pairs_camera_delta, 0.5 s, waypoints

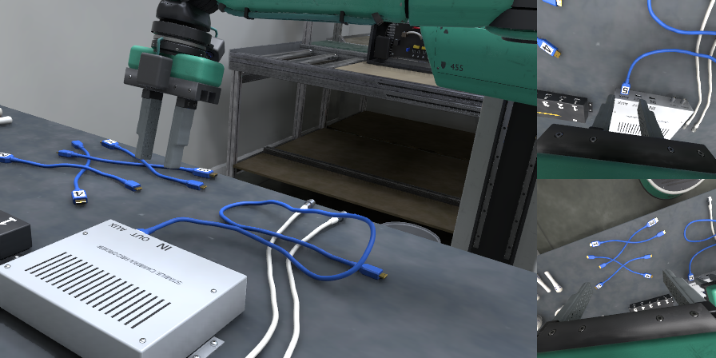R -215 -295 823, -8 93 36, 75 29 -59, 110. L -133 -31 648, -21 97 13, 85 25 -47, 36. Camera 333, 8 -93 -36

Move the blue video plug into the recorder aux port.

done
